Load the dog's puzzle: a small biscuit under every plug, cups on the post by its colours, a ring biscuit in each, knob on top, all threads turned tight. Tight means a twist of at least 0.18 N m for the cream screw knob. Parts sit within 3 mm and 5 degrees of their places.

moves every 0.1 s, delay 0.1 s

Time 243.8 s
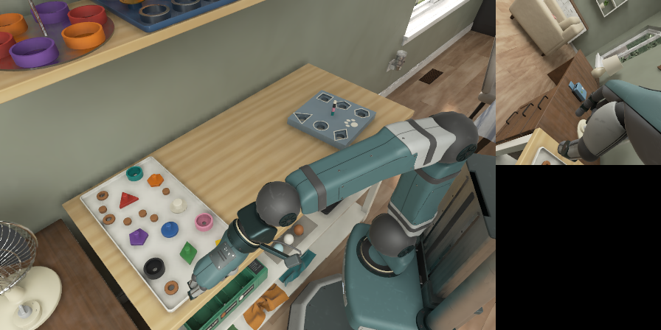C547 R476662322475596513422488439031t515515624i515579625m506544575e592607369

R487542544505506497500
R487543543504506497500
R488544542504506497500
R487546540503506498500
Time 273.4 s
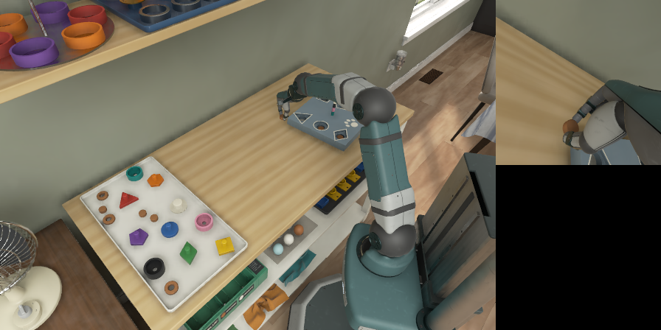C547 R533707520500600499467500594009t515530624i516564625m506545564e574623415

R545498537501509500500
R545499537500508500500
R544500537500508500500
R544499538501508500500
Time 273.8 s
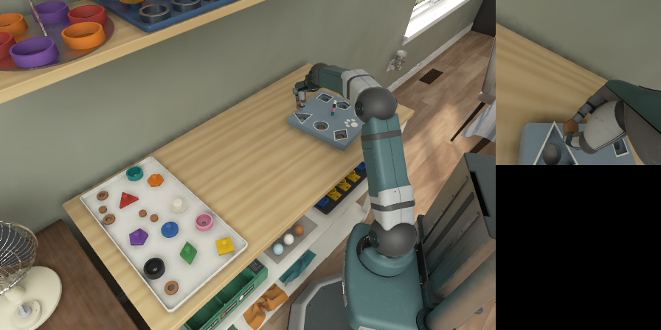C547 R551706536500600499479501598009t515530624i516564625m506545564e579629424

R544499537501508500500
R544500536500507500500
R542502536500507500500
R539504533501506500500
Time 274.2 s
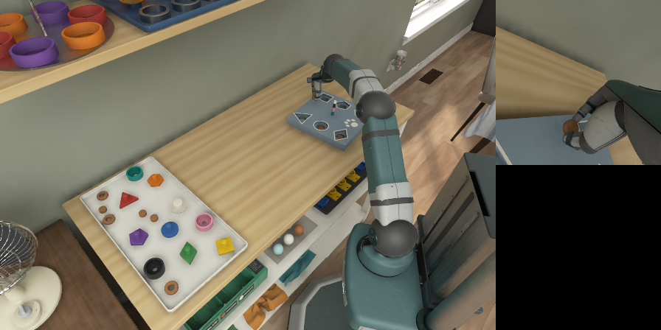C547 R570706552500600499491501600009t515530624i516564625m506545564e584639435

R535508529501505500500
R522514517
R508518506
R501511501501500500500
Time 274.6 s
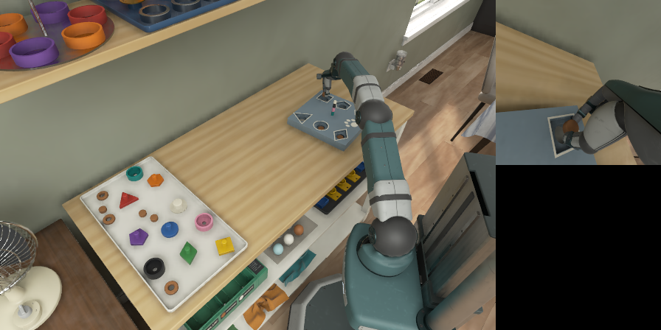C547 R581711562500600499497501600009t515530624i516564625m506545564e589653444

hold
hold
hold
hold
hold
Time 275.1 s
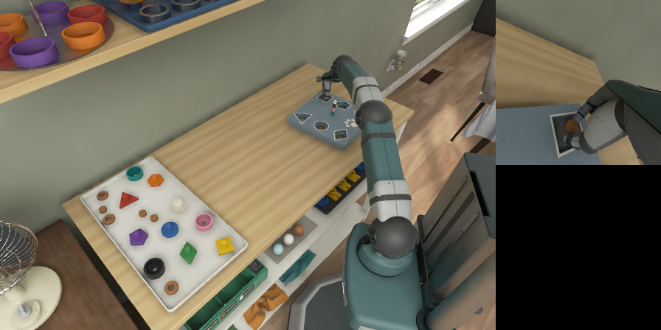C547 R581713562500600500497500600009t515530624i516564625m506545564e589654445

R500501499t500503499i500497499
Rt500499500i500499500
R500500499t500498500i500502500
Rt500496500i500504500
Rt500490500i500511500m500500502
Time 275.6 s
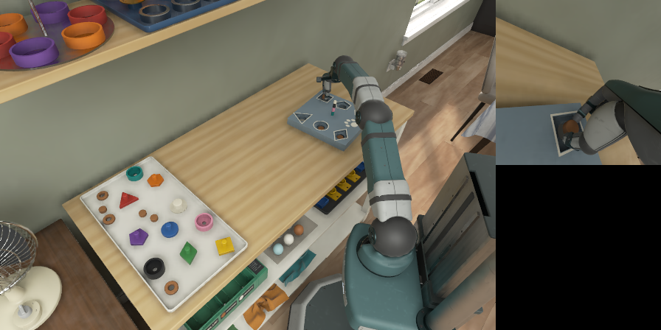C547 R581713561500600500497500600011t515528624i515565626m506545564e589653444

R499499499t500487500i500513500m500498504
R493493493500499500500i500510500m500499507
R486487486500497499500m500499507
R475485475500495499500t500498500m500500506
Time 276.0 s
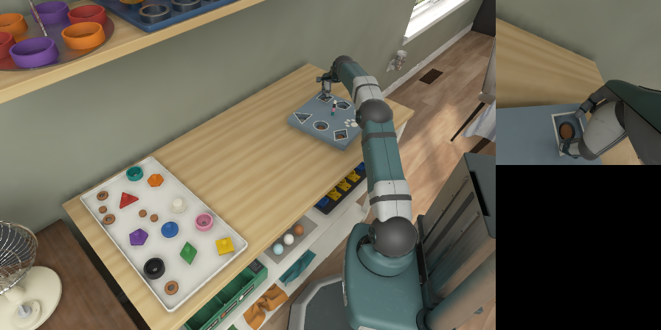C547 R580712560500600500496500600028t515517624i515577626m506543568e589651443

R466489467500493499500
R460493462500492499500
R459495461500492499500
R459497461499492499500
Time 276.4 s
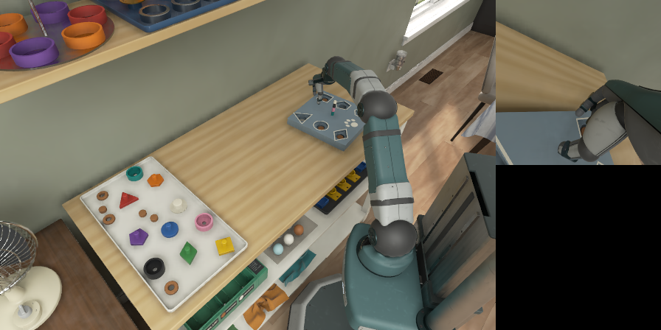C547 R567707547501600501487499599031t515515624i515578625m506543574e584637433

R459498461499491499500
R458499461500491499500
R458499461500491500500
R458500461500491499500
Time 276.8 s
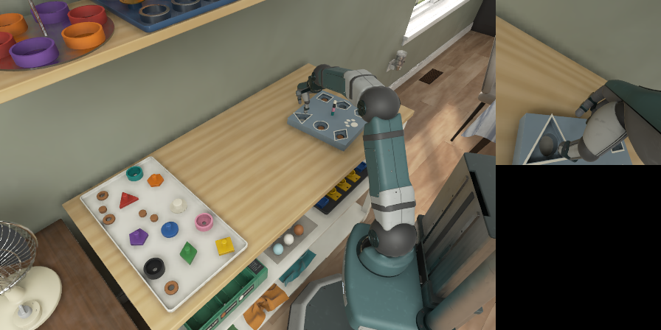C547 R550707530503600501473499596031t515515624i515579625m506543574e579626421

R458500461500490499500
R457499461500490499500
R457499460500489499500
R458500460499489499500
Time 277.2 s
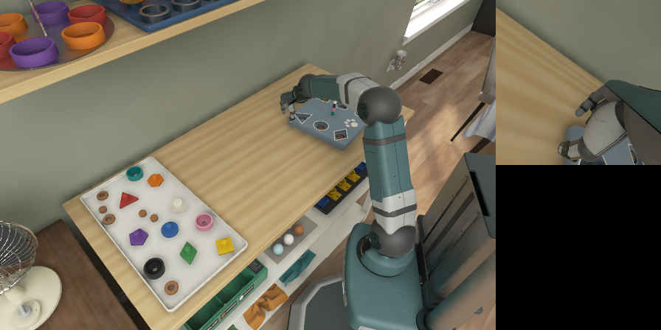C547 R533706514503600503459499591031t515515624i515579625m506543574e575620411

R458499460499489499500
R457499461500489500500
R457499460500489500500
R458500460500488499500
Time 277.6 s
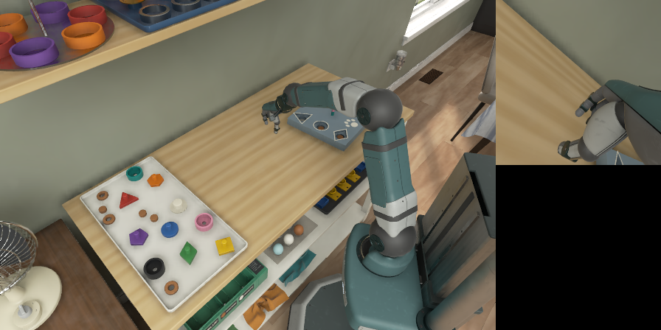C547 R515706497504600503445499583031t515515624i515579625m506543574e572617403

R458500460500488499500
R457500459500488500500
R457499459500488500500
R458499460501488500500
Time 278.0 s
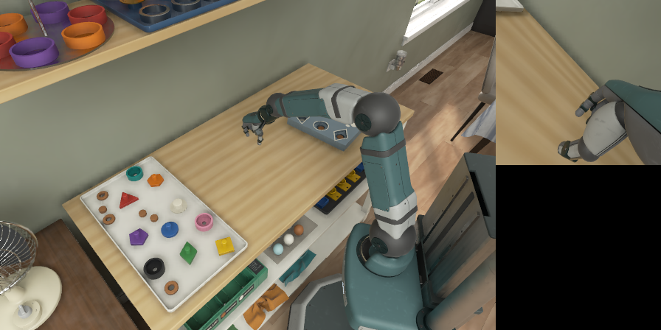C547 R498706480505600505431500572031t515515624i515579625m506543574e568615397

R458499459501488500500
R457499459500488500500
R458500459500488499500
R458500459500488499500
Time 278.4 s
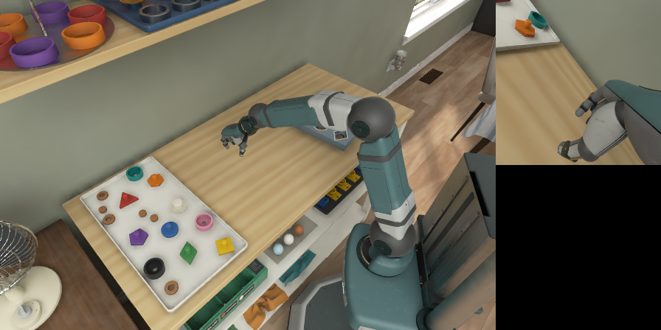C547 R481705463504600507419499558031t515515624i515579625m506543574e564615393

R458499459501488500500
R458499459501488500500
R458500459501489500500
R458500459500489500500
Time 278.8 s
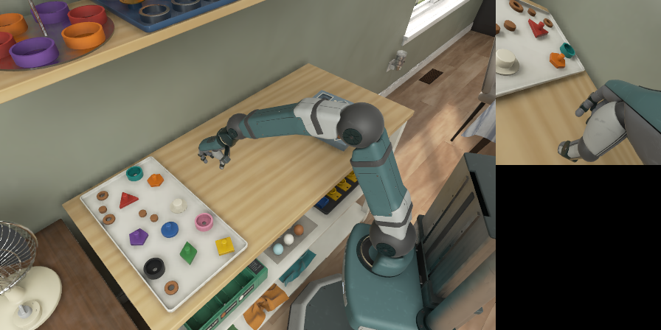C547 R463705447504600509409500542031t515515624i515579625m506543574e557617390

R459500458500489500500
R459500459501489500500
R459500459501490501500
R459502459501490500500
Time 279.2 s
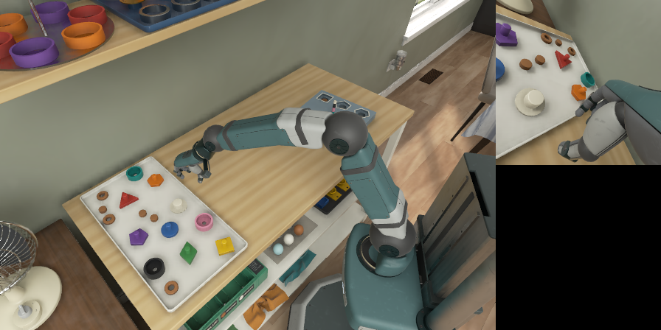C547 R446705430503599510404500527031t515515624i515579625m506543574e549621387

R459503459501490500500
R461506460500491500500
R464508463500492501500
R471509471500494501500
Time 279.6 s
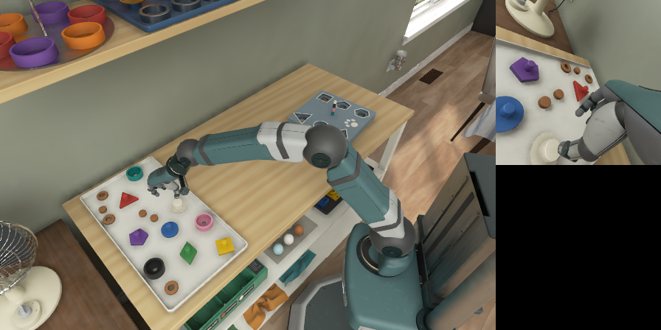C547 R429707413502599511401501512031t515515624i515579625m506543574e538628384

R480508479500496501500
R490504489
R497501495
R500500499500500500500
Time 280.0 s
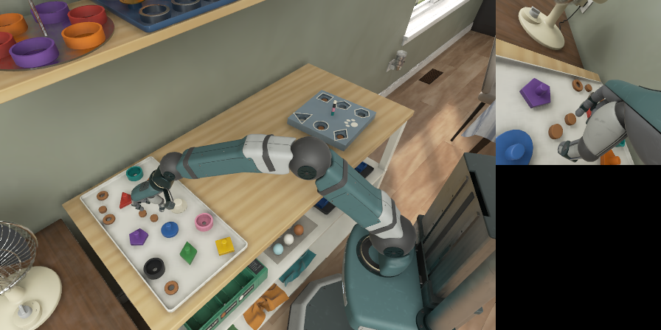C547 R419710404501599512400500506031t515515624i515579625m506543574e531633382

hold
hold
R500508501t500506500i500495500
R499516501
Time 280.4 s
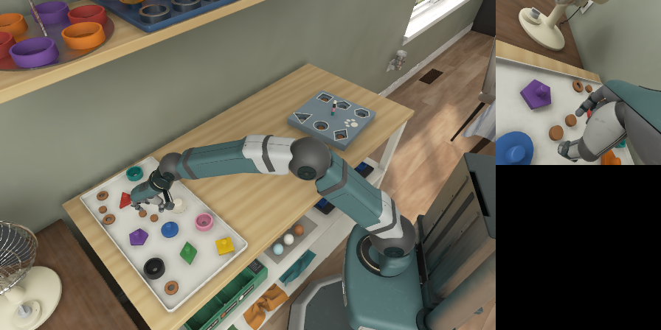C547 R419710404501599512400500506031t515515624i515578625m506543574e531633382

R499520501i500495500
R500519501t500505500i500495500
R500515501t500504500i500495500
R500511500t500504500i500495500
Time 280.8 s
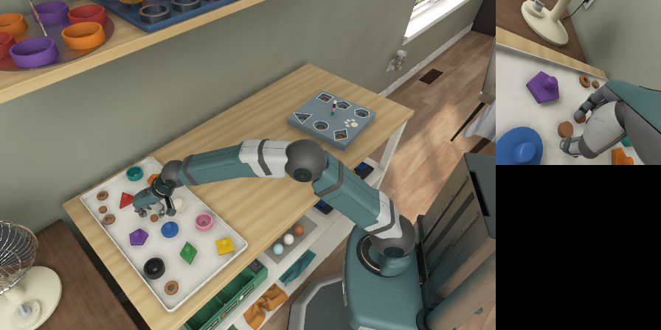C547 R419718404501599512400500506021t515522625i515572626m506543574e529636382

R500506500t500504500i500495500
Rt500504500i500495500
Rt500505500i500494500
Rt500505500i500494500
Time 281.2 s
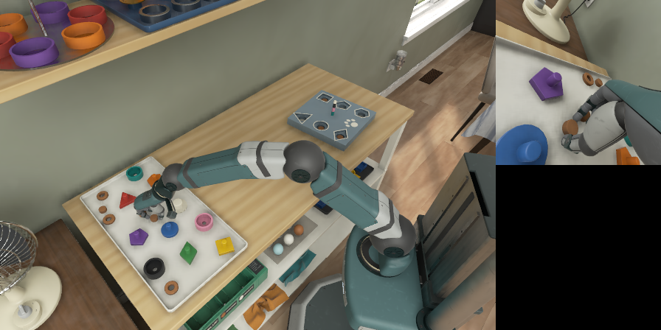C547 R419721404501599512400500506014t515526625i516566626m506543574e528637382

Rt500505500i500494500
Rt500502499i500497499
Rt501506498i501494498m500501498
Rt501507498i501493498m500500497
R501498500t501508498i501493498m500500497
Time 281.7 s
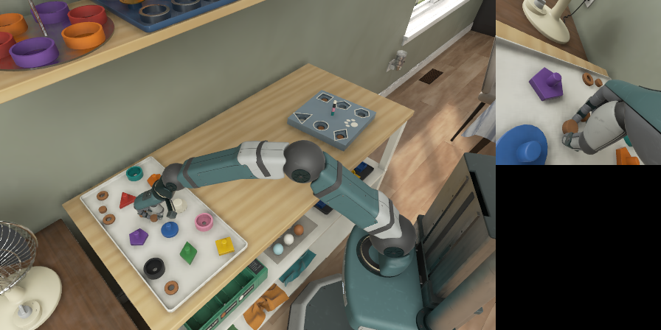C547 R419720404501599512400500506010t515528624i515563626m506543574e528636382

R503489502m500500497
R508478506500501500500m500500497
R519472516500503500500m500500497
R530472524500505500500
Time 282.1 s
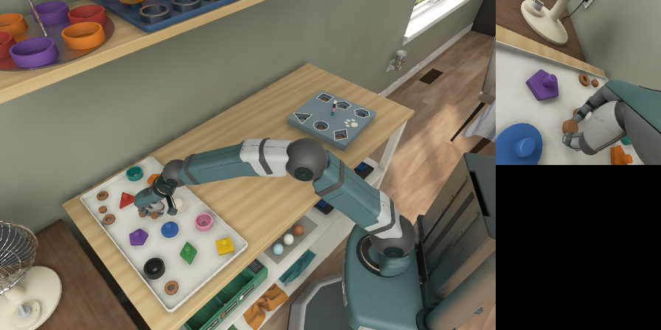C547 R421716405501599512400500507009t515529624i516563625m506544570e531634382

R538478530500507500500m500500497
R541484533500508500500
R542489535500508499500
R543492536500508499500m500501498
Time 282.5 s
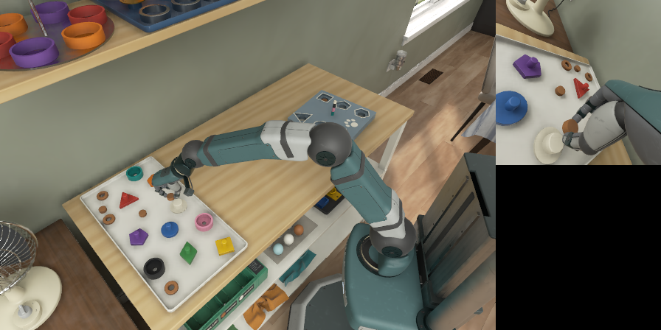C547 R436706417501599512401499516009t515529624i516563625m506544567e543624384

R543495536500509499500
R543496536500509500500
R544496536500509500500
R544496536500510499500
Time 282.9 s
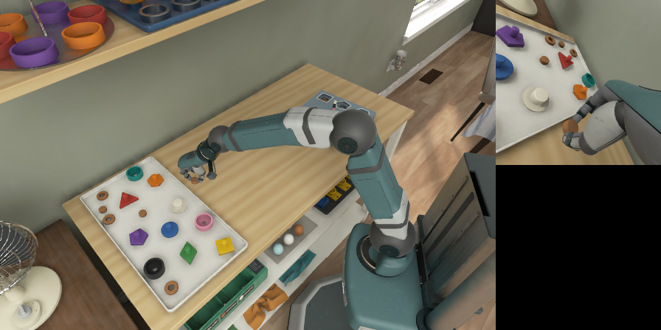C547 R454704432503599511404499529010t515529624i516563625m506545565e555617386

R544496537500510499500
R544496537500510499500
R544495537500511500500
R544496537500511500500
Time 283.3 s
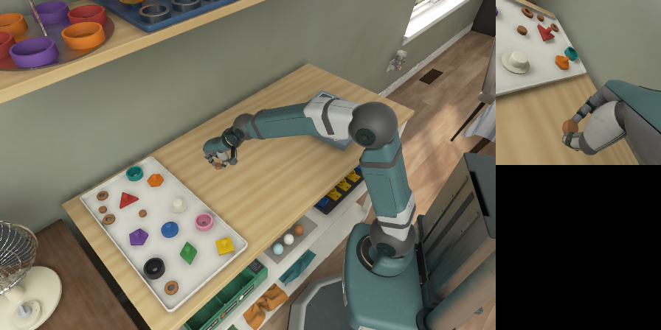C547 R472702446505599511410500543010t515529624i516563625m506545565e564613387

R545496537500511499500
R545496537500511499500
R545496537500511500500
R545496537501511500500
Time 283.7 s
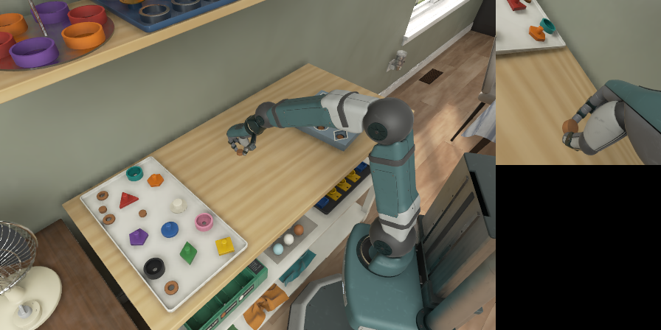C547 R491700461507599509418500557010t515529624i516563625m506545565e572611387

R545496537500511499500
R545496537500512499500
R545496537500512500500
R545496536500511500500
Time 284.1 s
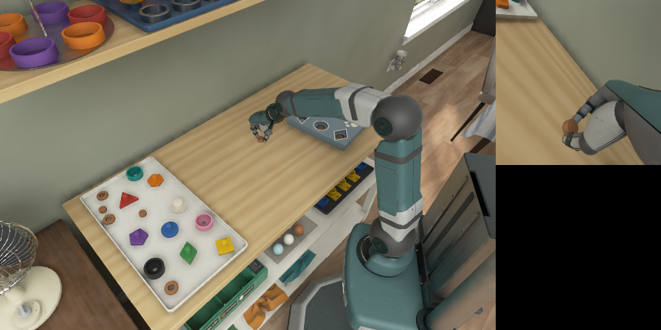C547 R509698476508599508429500571010t515529624i516563625m506545565e576611389

R546496536500511499500
R546496536501511500500
R546496536501511500500
R546496536500511500500
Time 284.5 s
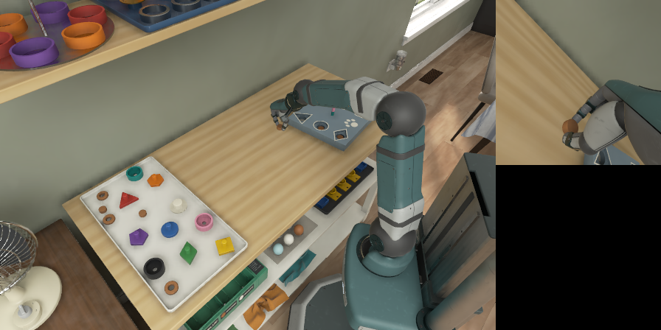C547 R528697491509599507442500582010t515529624i516563625m506545565e579611393

R545497536500511500500
R546496536500510500500
R546496536501510499500
R546496535501509499500
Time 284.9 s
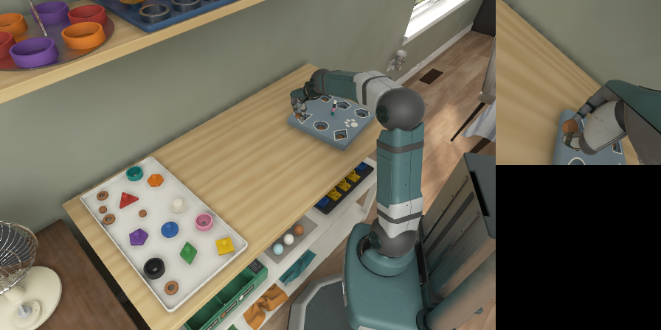C547 R547695506510599505456500590010t515529624i516563625m506545565e582613400

R545496535500509500500
R545496535500509500500
R546496535501509500500
R546496534501508500500
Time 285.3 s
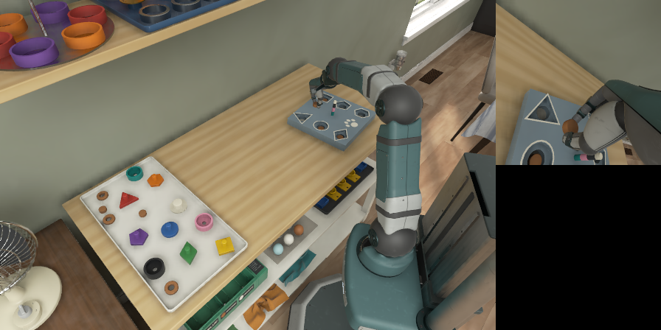C547 R565693522511599503469501595010t515529624i516563625m506545565e585618409

R546496534500508500500
R545497535500508500500
R544501534501507500500
R542507532501506500500
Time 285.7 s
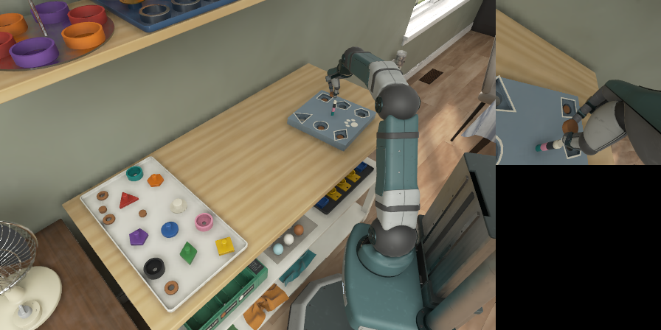C547 R584692536511599501482501598010t515529624i516563625m506545565e590625421

R532521524501505500500
R520533515501503500500
R510535506
R504533501
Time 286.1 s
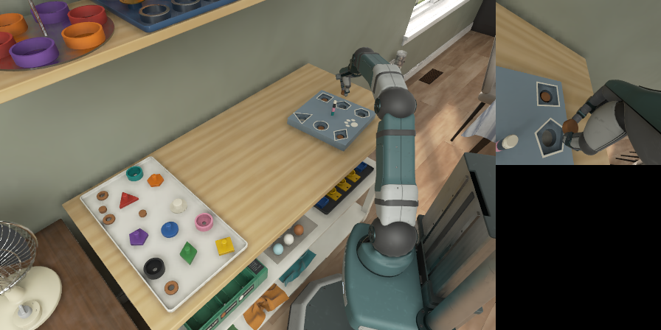C547 R597700547512599501489500599010t515529624i516563625m506545565e594634431

R501527500
R500521500500500500500
R500512500
hold
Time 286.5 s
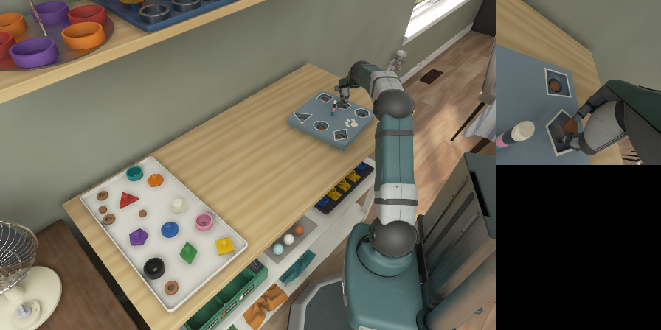C547 R598712548512599501489500599010t515529624i516563625m506545565e595637433

hold
hold
R500499498
R500498497
hold
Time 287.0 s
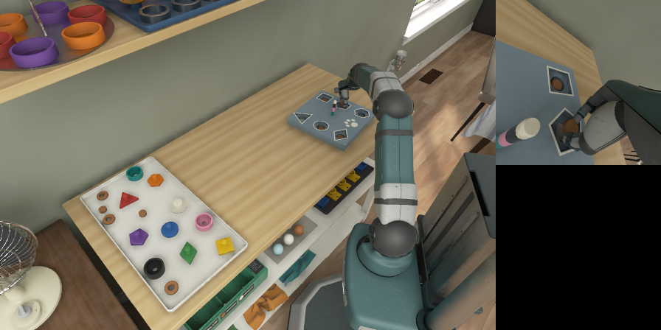C547 R598713547512599501489500599010t515529624i516563625m506545565e595637433

hold
hold
R500501500t500503499i501496499
R499502500t500499500i500499500
Rt500498500i500502500
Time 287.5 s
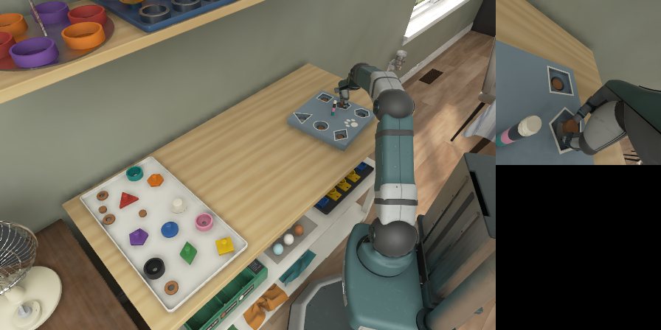C547 R598713547512599501489500599010t515529624i516563626m506545565e595636433

Rt500496500i500505500
Rt500490500i500512500m500500502
R500498500t500487500i499515500m500501504
R499488499t500491500i499511500m500499507
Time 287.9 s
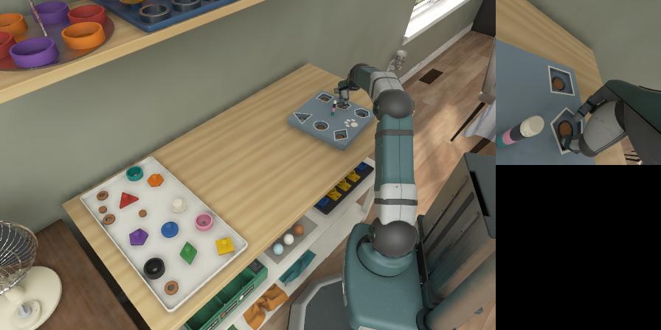C547 R598713547512599501489500599017t515524624i516568626m506545565e595636433

R497476498m500499507
R490465492500499500500
R481460486500497500500m500500503
R471464479500496500500
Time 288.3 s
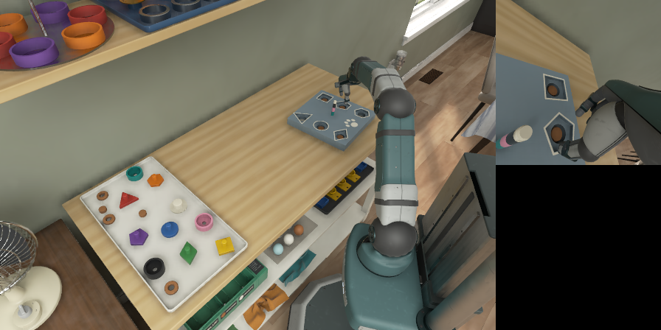C547 R596704546512599502489500599031t515515624i515579626m506544573e594633430

R463472473500495501500
R458483469499494501500i500499500
R456490468499493501500
R455497468499493501500
